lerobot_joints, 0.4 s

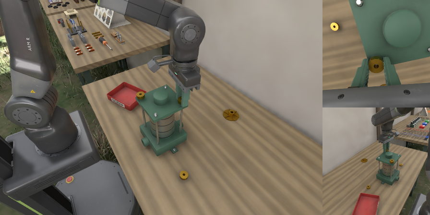R joints 21 28 87 0 65 167, 473 -225 214, 0 0 -100, 14 99 0, 25. Torso joints 433. Camera 206 -574 604, 34 63 -70, 86 -51 -4
{"j1.pos": 20.6, "j2.pos": 28.3, "j3.pos": 86.7, "j4.pos": 0.0, "j5.pos": 65.1, "j6.pos": 167.5, "grip.pos": 23, "t1.pos": 432.8}

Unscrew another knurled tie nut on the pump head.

{"j1.pos": 20.6, "j2.pos": 28.2, "j3.pos": 86.7, "j4.pos": 0.0, "j5.pos": 65.2, "j6.pos": 136.0, "grip.pos": 0, "t1.pos": 432.8}
